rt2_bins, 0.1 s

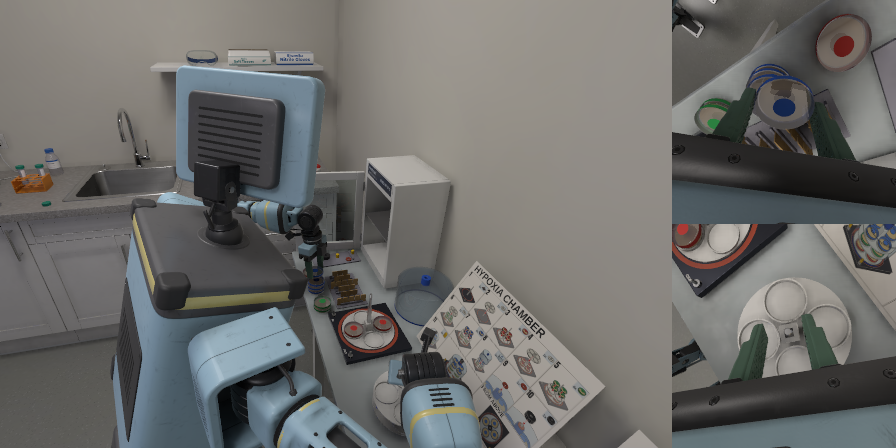R 394 -238 115, 36 45 -81, 76 -65 -2, 37. L 438 298 74, 4 -7 -100, 88 48 0, 58. Base. Camera -72 -628 850, 47 74 -49, 85 -53 2

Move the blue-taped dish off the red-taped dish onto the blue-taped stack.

0 128 128 128 128 128 128 168 127 125 125 128 128 128 132 128 128 128
